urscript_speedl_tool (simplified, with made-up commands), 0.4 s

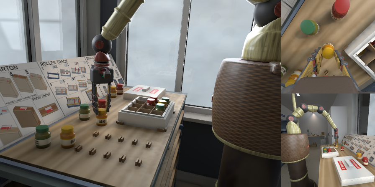R -157 304 861, 0 100 0, 89 0 46, 40. Base. Camera 395, 1 26 97, 100 -6 0

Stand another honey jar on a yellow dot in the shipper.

speedl(in_tool([0.002, -0.002, -0.071, 0.00, 0.00, 0.00]), a=5)
rq_move(194)
set_base([0.000, 0.000, 0.000])
